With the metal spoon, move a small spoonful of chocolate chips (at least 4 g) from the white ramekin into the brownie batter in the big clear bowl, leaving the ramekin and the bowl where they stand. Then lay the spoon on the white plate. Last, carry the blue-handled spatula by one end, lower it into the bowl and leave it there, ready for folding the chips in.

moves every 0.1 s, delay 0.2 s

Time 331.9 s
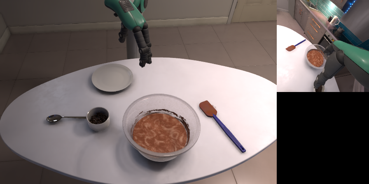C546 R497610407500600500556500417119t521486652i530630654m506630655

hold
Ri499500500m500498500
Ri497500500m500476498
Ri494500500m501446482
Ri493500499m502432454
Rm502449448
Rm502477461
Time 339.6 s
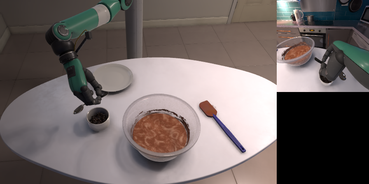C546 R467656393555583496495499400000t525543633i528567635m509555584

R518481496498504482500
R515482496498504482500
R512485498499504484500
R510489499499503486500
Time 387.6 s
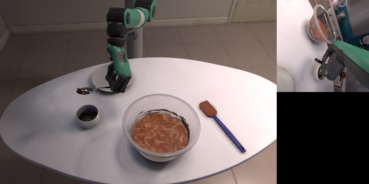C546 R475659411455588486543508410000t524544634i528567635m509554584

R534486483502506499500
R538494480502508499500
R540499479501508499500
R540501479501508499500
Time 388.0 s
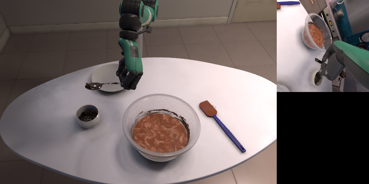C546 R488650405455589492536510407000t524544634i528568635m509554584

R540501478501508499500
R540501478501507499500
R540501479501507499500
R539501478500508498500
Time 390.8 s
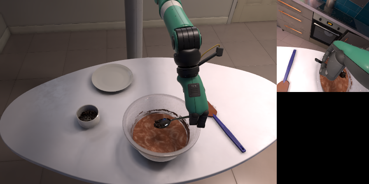C546 R549655371516597518503518402000t524544634i528568635m509554584

R493502499499501484500
R493500500499502484500
R494498500498503485500
R495495500497503486500
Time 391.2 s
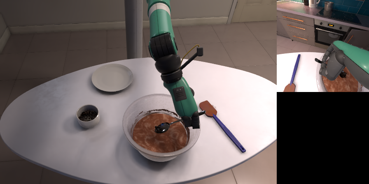C546 R547655371539590518506517402000t524544634i528568635m509554584

R495493500496504487500
R494492500496505487500
R493493500497505487500
R492492500497505487500
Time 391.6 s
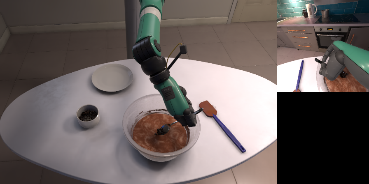C546 R545652370558581511504510401000t524544634i528568635m509554584

R489492500497506487500
R488492499497506487500
R488493499498506488500
R488494500498505488500
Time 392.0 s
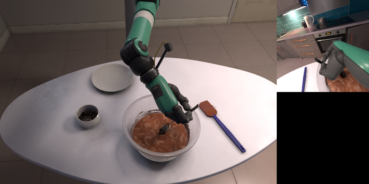C546 R542648370573568502497506400000t524544634i528568635m509554584

R489495500498505489500
R491496499499504492500
R495498500499503495500
hold
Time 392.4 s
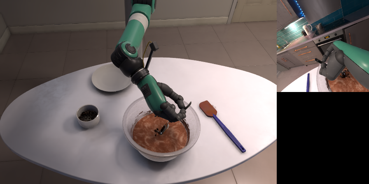C546 R537645369583555493489504401000t524544634i528568635m509554584

R499499500500500499500
hold
hold
hold
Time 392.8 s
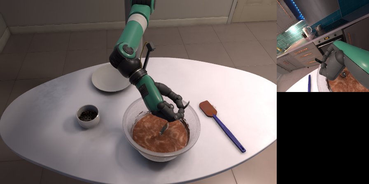C546 R536645369585552492488504401000t524544634i528568635m509554584

hold
R500500500
hold
hold
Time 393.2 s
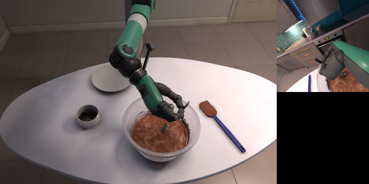C546 R536645369585552492488504401000t524544634i528568635m509554584

R495491502501499502500
R489481505501498504500
R481469508501497506500
R474464511501495508500
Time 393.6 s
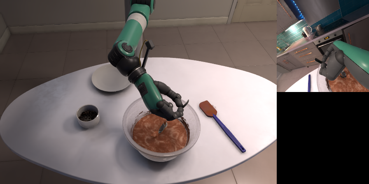C546 R535642370584554493489504401000t524544634i528568635m509554584

R466466514501493512500
R460476517501492514500
R457490518501491516500
R456503518501491517500
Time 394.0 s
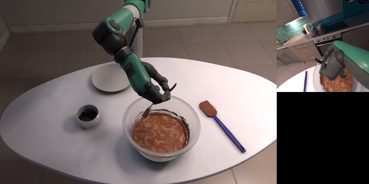C546 R522629375576565499496504400000t524544634i528568635m509554584

R456512517500491517500
R456517517500491516500
R456519517500491516500
R456518517499491516500
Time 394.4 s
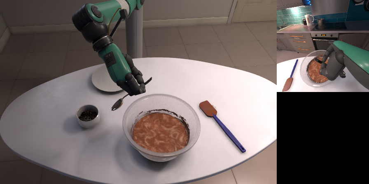C546 R502632384557582508507504400000t524544634i528568635m509554584

R457518517498492515500
R457519516497492515500
R457519516497491514500
R456519516497492513500
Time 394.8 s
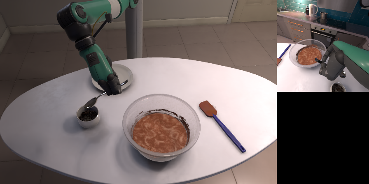C546 R481641391535593511519505402000t524544634i528568635m509554584

R456519516497492513500
R456519516496492513500
R455519516496492512500
R456520516496491511500
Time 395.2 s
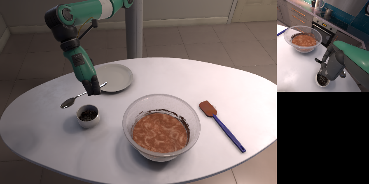C546 R461649398515598510531505405000t524544634i528568635m509554584

R456519515495491511500
R455520515495492511500
R457522516495492510500
R460524514494492510500
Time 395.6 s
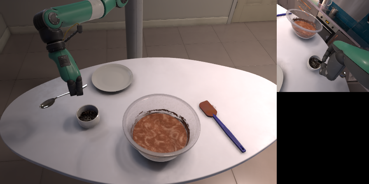C546 R437660406495600502543504410000t524544634i528568635m509554584

R468531511495494509500
R478539508496495506500
R490543504498497504500
R499541500499499502500
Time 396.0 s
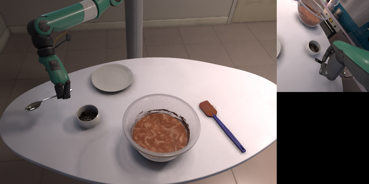C546 R424671410484599495551503414000t524544634i528568635m509554584

R510532496
R516522495
R516511495
R514504496
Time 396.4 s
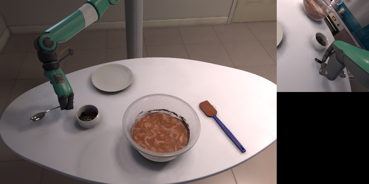C546 R424687410483598493553503415000t524544634i528568635m509554584

R513500496
R512499496
R511499497
R512499496
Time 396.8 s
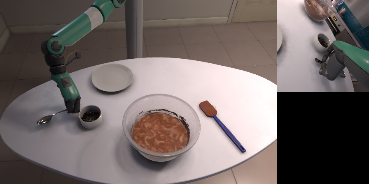C546 R430689408482598493553503415000t524544634i528568635m509554584

R512500496
R511500497
R510500497
R509500497
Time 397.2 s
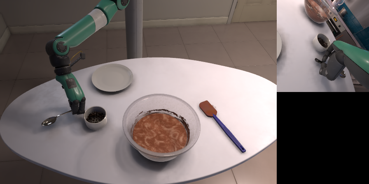C546 R436689407482598493553503415000t524544634i528568635m509554584

R506500498
hold
hold
hold
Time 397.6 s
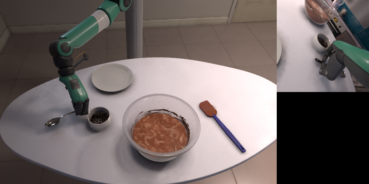C546 R439689406482598493553503415000t524544634i528568635m509554584

hold
hold
R502491504500501500500
R505482510500503500500
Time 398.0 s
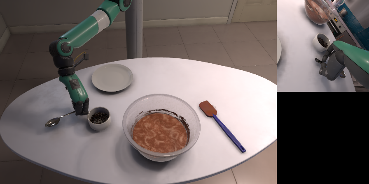C546 R438689406482598493553503415000t524544634i528568635m509554584

R510476519501506500500
R515474526501508499500
R523479532501510499500
R528487536502512499500
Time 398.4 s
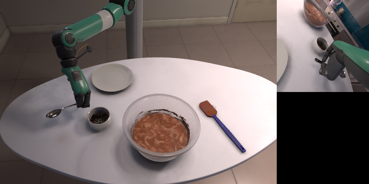C546 R442681412482598494547504412000t524544634i528568635m509554584

R532495538503513498500
R534499538502513498500
R535501538502513498500
R534501539502514498500
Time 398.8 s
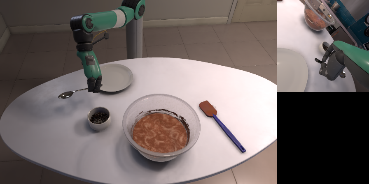C546 R454676428484599499531504405000t524544634i528568635m509554584

R533502539503514497500
R532503539502514497500
R529510536502513498500
R525518532502512498500
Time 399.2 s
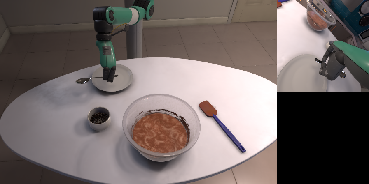C546 R471676447488599504508505400000t524544634i528568635m509554584

R518524523501508498500
R510526514501505499500
R504520506
R501512502
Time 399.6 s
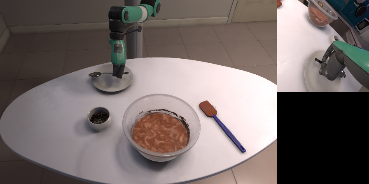C546 R479684457491599507495506400000t524544634i528568635m509554584

R500506500
hold
hold
hold
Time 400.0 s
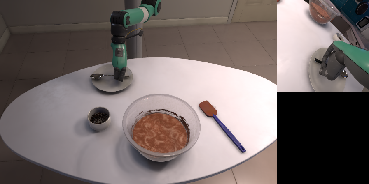C546 R480689458491599508494507400000t524544634i528568635m509554584

Rt501502499i500498499
Rt500501500i500499500
Rt500499500i500501500
Rt500498500i500502500
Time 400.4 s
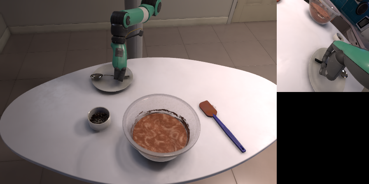C546 R480689458491599508494507400000t524544634i527567635m509554584

Rt500497500i500503500
Rt500497500i500503500
Rt500493500i499510500m500500503
Rt500493500i498510500m500500506
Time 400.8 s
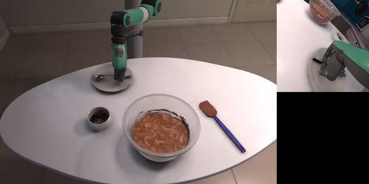C546 R480689458491599508494507400000t524542634i527570636m509554584

Rt500495500m500500507
Ri499504500
Rm500500503
hold
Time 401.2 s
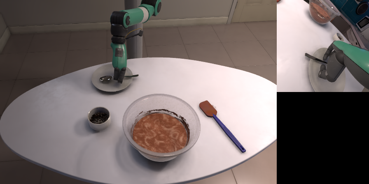C546 R480689458491599508494507400011t524535634i526580636m509554590

hold
hold
R505491497500502500500
R512482493499504499500
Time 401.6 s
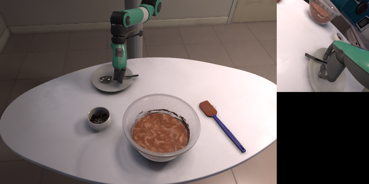C546 R480689458491599508494507400012t524535634i526581636m509554592

R523477486499507498500m500500501
R533475480499510497500
R540480476498513496500
R543487474498514495500
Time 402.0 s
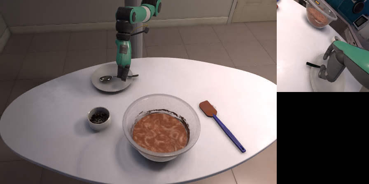C546 R487681454494600507486506401012t524535634i526581636m509554593

R545493473497514496500
R545497473497514496500
R545499473497515496500
R546499473496515496500
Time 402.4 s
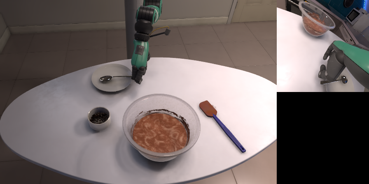C546 R509676441502600504463504407012t524535634i526581636m509554593

R546498473496514496500
R545498473496514496500
R546499473495515497500
R546499474495515497500
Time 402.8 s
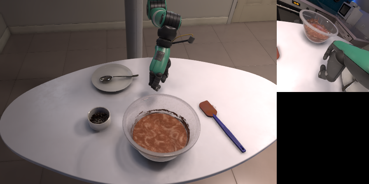C546 R530676428507600498443502418012t524535634i526581636m509554593

R546499473496515497500
R546498473496515497500
R546498474495515498500
R546499474495515498500
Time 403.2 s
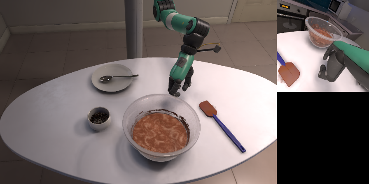C546 R548676417509599491427500431012t524535634i526581636m509554593

R546502473495514498500
R545504474495513499500
R541509477496511499500
R534513481497509499500
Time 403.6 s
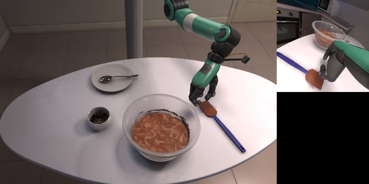C546 R568676405508598481414498449012t524535634i526581636m509554593

R522513487498505499500
R512511493499502499500
R504507498
hold
